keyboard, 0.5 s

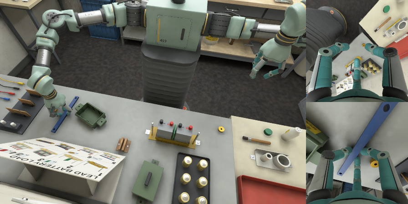R -459 761 462, 0 100 0, -97 0 26, 22, tips 0 -22 147, 15 10 145, -14 9 145. L 447 476 489, 0 100 0, 88 0 -47, 46, tips 0 31 146, 26 -15 146, -27 -16 146. Base. Camera 776, 2 82 57, 100 -2 0

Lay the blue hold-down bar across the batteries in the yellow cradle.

R> d36 r69 s10 q6 x15 index 1 -1 0 L> a1 x1
